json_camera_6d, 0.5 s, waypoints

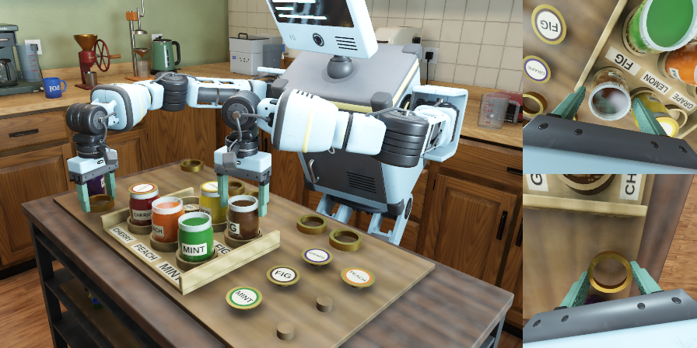R -404 66 1091, -1 93 36, -48 32 -82, 70. L -39 67 943, -1 93 37, -89 -18 43, 84. Base. Camera 516, 1 -93 -37
{"right": {"position": [-0.404, 0.066, 1.091], "rotation": [0.880, 0.181, -0.440, -0.476, 0.316, -0.821], "gripper": 0.070}, "left": {"position": [-0.039, 0.067, 0.943], "rotation": [-0.464, 0.327, -0.824, -0.886, -0.180, 0.427], "gripper": 0.084}, "base": [0.000, 0.000, 0.000]}

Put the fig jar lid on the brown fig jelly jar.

{"right": {"position": [-0.340, -0.011, 1.021], "rotation": [0.934, -0.120, 0.335, 0.356, 0.345, -0.868], "gripper": 0.060}, "left": {"position": [-0.003, 0.037, 0.864], "rotation": [-0.465, 0.314, -0.828, -0.885, -0.181, 0.428], "gripper": 0.084}, "base": [0.000, 0.000, 0.000]}
